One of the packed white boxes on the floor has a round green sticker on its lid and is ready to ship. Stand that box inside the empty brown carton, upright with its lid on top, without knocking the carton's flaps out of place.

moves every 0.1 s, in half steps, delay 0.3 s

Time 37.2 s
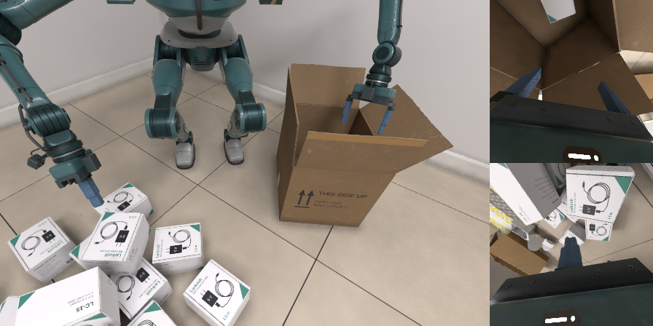C544 R415623338530589466481541589000e352543407 L600610408486591462567480428110e600497473

L508582535514470498500e491614569
L509582533513466496500e477624573
L513584538513466496500
L508586527512468497500
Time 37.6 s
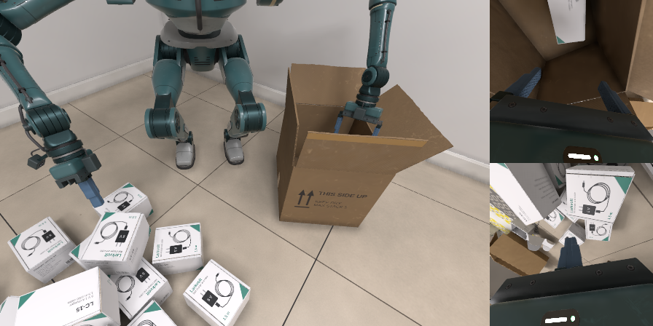C544 R415623338530589466481541589000e352543407 L601629415490595470579489440110e601514474

L509594524512474499500
L512602519508484500500
L515606515506490500500
L517608510504492501500
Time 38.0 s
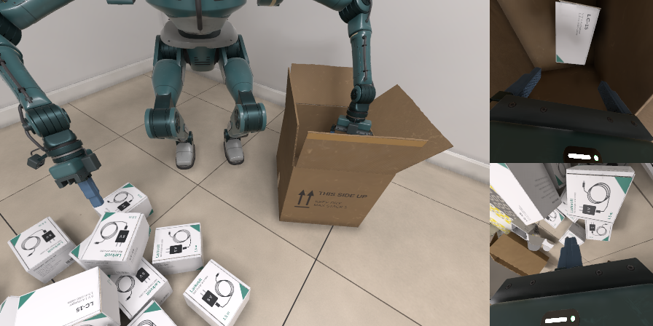C544 R415623338530589466481541589000e352543407 L603647421498597477591492459110e596538486

L512576505502494501500
L505534503502498499500
hold
hold
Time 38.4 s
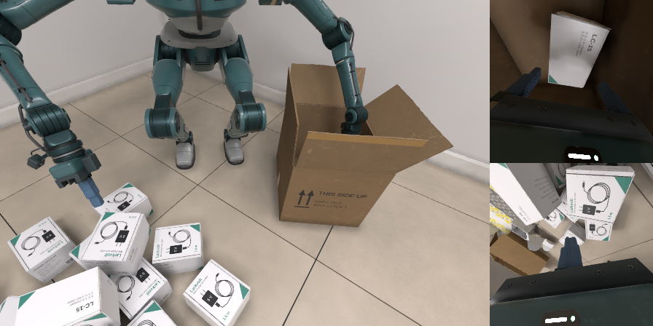C544 R415623338530589466481541589000e352543407 L606669424498598482594495466110e586559482

hold
hold
L500500500
hold
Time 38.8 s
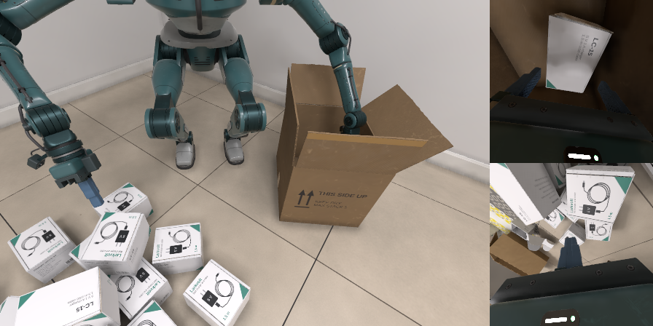C544 R415623338530589466481541589000e352543407 L607671424499598482594495466110e583563480

L501500502
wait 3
L499500498
Le512488490
Le522476481
Le524472476
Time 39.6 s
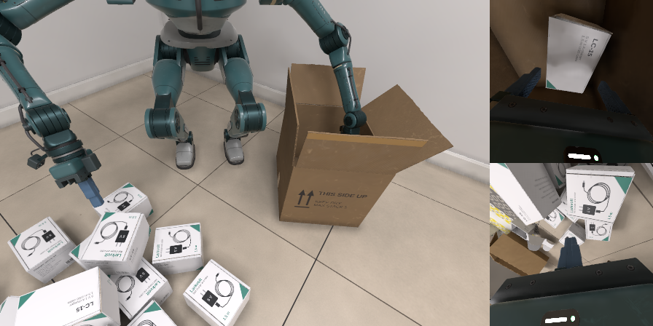C544 R415623338530589466481541589000e352543407 L607671424499598482594495466110e584562480

Le521474477
Le520476476
Le518478476
L501500502e514480477
